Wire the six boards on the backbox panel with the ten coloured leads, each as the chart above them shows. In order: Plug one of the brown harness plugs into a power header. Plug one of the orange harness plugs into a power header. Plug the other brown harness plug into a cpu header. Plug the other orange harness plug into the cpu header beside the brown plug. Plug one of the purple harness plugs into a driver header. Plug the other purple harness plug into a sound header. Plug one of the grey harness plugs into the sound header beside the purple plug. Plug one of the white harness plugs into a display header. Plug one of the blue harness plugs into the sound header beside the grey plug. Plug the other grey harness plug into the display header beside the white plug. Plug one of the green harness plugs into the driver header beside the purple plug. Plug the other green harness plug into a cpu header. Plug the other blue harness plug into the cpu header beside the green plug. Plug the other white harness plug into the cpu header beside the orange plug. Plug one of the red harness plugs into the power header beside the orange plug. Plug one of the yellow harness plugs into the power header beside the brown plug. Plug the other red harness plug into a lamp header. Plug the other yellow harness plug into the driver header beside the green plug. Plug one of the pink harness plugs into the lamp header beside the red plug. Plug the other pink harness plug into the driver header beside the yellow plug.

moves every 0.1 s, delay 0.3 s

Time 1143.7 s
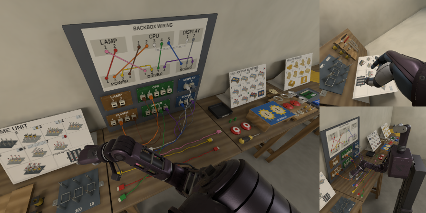C543 R429624307459590517409460488017t513518604i513560605m505536562r492534555l482533550e524626289 E460543

R515521495485511501500
R515522495485511501500
R515522495486511502500
R516521495486511502500e518500479
R516521495485511501500e520498485
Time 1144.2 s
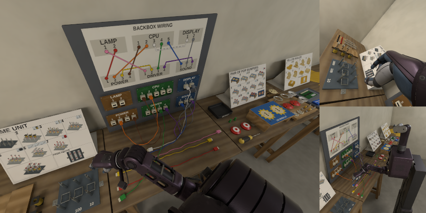C543 R438635305458591500411459518017t513518604i513560605m505536562r492534555l482533550e533629275 E460543

R515521496485511501500
R515521496485511502500
R515521495485511502500
R515522496485511501500
R515522496485511501500e516496491
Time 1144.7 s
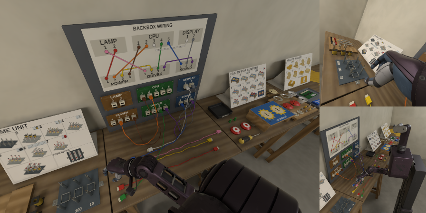C543 R446646302453587484419465547017t513518604i513560605m505536562r492534555l482533550e542628265 E460543

R516522495485511501500e517495492
R516522496486511501500
R515524496486511502500
R514528497486511502500
R512535500486510501500
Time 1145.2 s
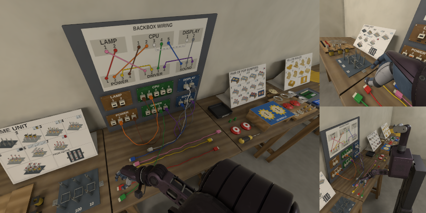C543 R456659299445578470433481572017t513518604i513560605m505536562r492534555l482533550e549626258 E460543

R509538502487509501500
R506531503490507501500
R504522502494505500500
R502511501
hold
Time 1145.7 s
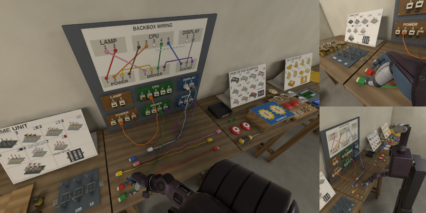C543 R461675299438569463446496584017t513518604i513560605m505536562r492534555l482533550e551625258 E460543

R499500499500500500500
hold
R499500500
hold
hold
hold
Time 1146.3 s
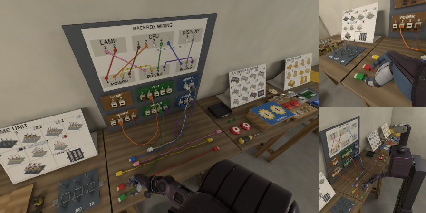C543 R462677300437568463448498585017t513518604i513560605m505536562r492534555l482533550e551625258 E460543

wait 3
R493503497500499500500
R487507495
R482511492501498501500
R480513491502497501500
R485515493
R492515496
R497513498500499500500
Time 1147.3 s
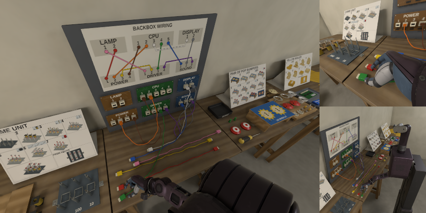C543 R456681297437568462445496584017t513518604i513560605m505536562r492534555l482533550e546627260 E460543

R499509499
R500505500
hold
hold
Rt498504500i500495500
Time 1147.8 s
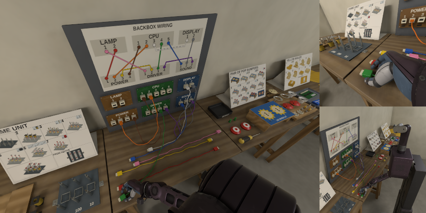C543 R453687295437568461444496583017t513518604i513560605m505536562r492534555l482533550e544628265 E460543

hold
Ri500494500
Rt498505500i500494500
Rt498505500i500494500
Rt498505500i500494500
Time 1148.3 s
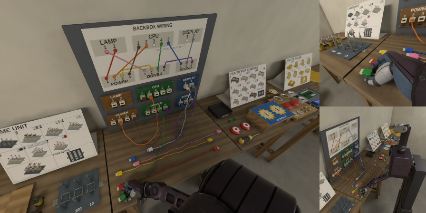C543 R453687296438568461444496583013t514521605i513556606m505536562r492534555l482533550e544628265 E460543

Rt498504499i500496499
Rt499510497i502489496m500500498r500500499l500500499
Rt500517494i503484493m500500497r500500497l501500498
Rt500519494i503483493
Rt500520493i503483493m500500497l501500498
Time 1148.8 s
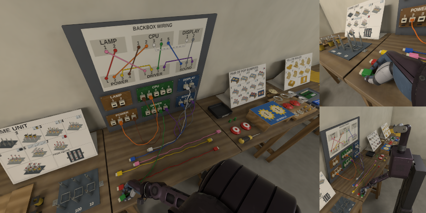C543 R453687296438568461444496583009t515522605i513550605m505537562r492534555l482533550e544628265 E460543

Rt499514496i502488496m500500497r500500498l500500498
Rt498509498i501492498r500500498l500500498
Rm500500497r500500498l500500498
Rt499509498r500500498l500500498
Rt499511497i502489496m500500497r500500498
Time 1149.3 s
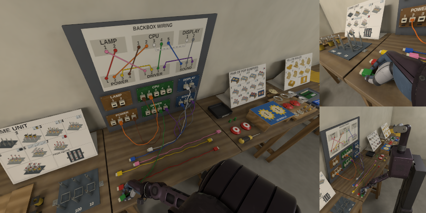C543 R453687296438568461444496583008t515523605i513551606m506537557r492534551l482533546e544628265 E460543

R499496500t499512497i502488496r500501498l500501498
R500490500500501500500m500500498
R504480501500504500500t501513497m500501498
R510471503500507500500r499501499l500501499e510496471
R518464506500512499500e514493467
R524460509499516499500t501515496i502486495e515490464
